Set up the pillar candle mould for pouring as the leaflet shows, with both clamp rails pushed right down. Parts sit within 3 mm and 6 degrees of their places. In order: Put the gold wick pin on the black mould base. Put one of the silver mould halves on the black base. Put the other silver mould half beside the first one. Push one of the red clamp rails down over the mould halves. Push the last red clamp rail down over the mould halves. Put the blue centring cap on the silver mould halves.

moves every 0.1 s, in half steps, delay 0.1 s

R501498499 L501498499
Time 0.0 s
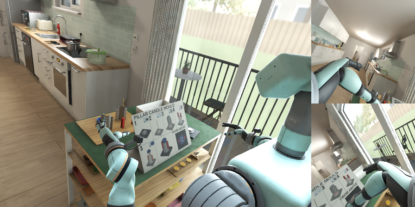C524 R616620463405520524524497597081t513490603i518589604m503590605e689642373 L482596397518519596594527477081t513510603i518411604m503411605e510647300

R501492499 L501492499
R501476499e501484501 L500476497e504484504
R500460497501500501500e500466500 L500460497e510466505
R500450497e501458501 L503448497501500501500e508456503
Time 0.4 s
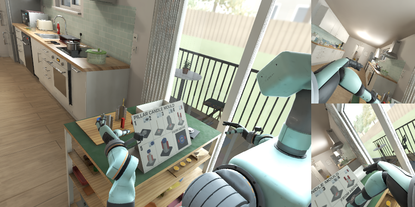C524 R616617463405520524524497597081t513490603i518589604m503590605e690641374 L482592397518519596594527477081t513510603i518411604m503411605e510646300

R501446499e501460507 L503444497e501456507
R501448499e501462507 L501450499e501458507
R500460500e500462500 L499460501e507460502
R500462500e500462500 L499462501e507460502
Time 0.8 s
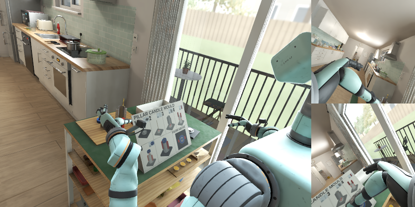C524 R616606462405520524524497597081t513490603i518589604m503590605e690632375 L482581396518519597593527477081t513510603i518411604m503411605e511636302

R500460500e499462501 L500462500e507460502
R500468500499500499500e497462497 L500468500e511464498
R500482500e497470494 L499482499499500499500e516472497
Le511490498
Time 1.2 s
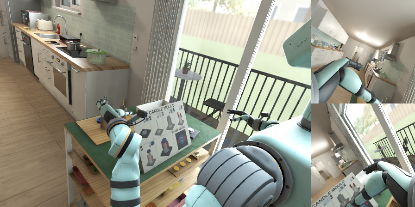C524 R616599463405520524524497597081t513490603i518589604m503590605e690624375 L482574397518519596593527477081t513510603i518411604m503411605e513628302

L500500500
hold
hold
hold
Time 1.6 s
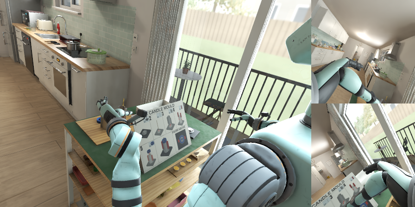C524 R616599463405521524524497597081t513490603i518589604m503590605e690622374 L482575397518519596594527477081t513510603i518411604m503411605e514627302

B500502498
B500506495
B499511489
B499517483
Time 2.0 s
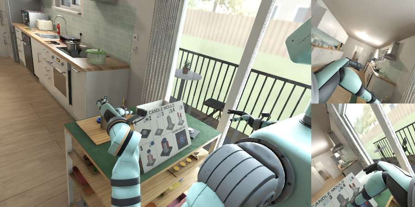C524 R617599462405520525525498597081t513490603i518589604m503590605e689622373 L482574398519520596593527476081t513510603i518411604m503411605e513627302

B499523478
B499529473
R495496497 B499534467
B499539462
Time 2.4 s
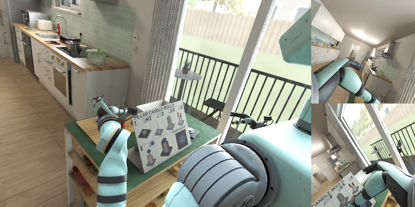C524 R616599454407520532532497595081t513490603i518589604m503590605e683622361 L477574399526519594591527469081t513510603i518411604m503411605e503626302

B499544458
B500549454
B500553450
B499557446
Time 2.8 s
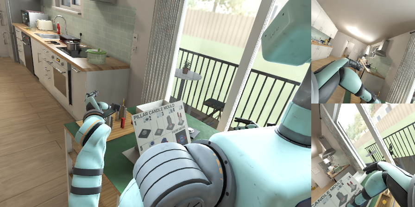C524 R615599440412520544544497590081t513490603i518589604m503590605e669622340 L469574404539519590586527457081t513510603i518411604m503411605e483627304

B500561442
B500564439
B500566437
B500568435
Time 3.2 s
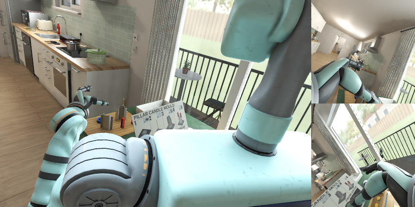C524 R609599421422520559559497580081t513490603i518589604m503590605e645622314 L459574412554519582577527442081t513510603i518411604m503411605e456627311

B500570433
B501571431
B501573430
B500573430
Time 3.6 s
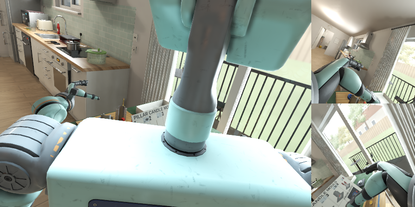C524 R599599401435520574575497566081t513490603i518589604m503590605e613622290 L451574424570519569564527428081t513510603i518411604m503411605e426627325

B500573431
B501573431
B501572432
B500570433
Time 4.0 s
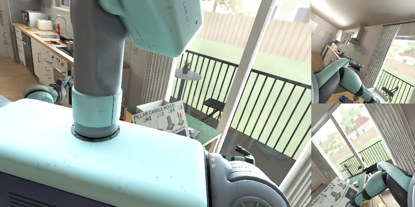C524 R584599384453520586587497549081t513490603i518589604m503590605e574622272 L444574437583519552547527416081t513510603i518411604m503411605e399627346

B500568434
B501566437
B500563440
B500560442
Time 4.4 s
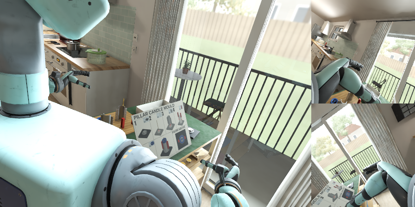C524 R567599371470520593595497531081t513490603i518589604m503590605e535622263 L440574451592519535529527408081t513510603i518411604m503411605e379627371

B500556446
B500552450
B499548454
B499544459
